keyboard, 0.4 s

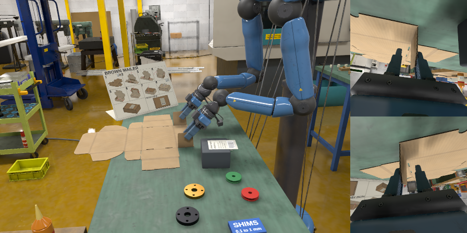R 15 554 1348, -67 74 -7, 9 -2 -100, 31. L 35 554 1116, -67 74 -4, 8 1 -100, 32. Base. Camera 616, -1 38 92, 100 4 0

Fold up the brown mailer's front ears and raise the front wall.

R> d3 f3 w5 k1 j17 x7 L> d3 f3 s4 k2 q1 j17 x9
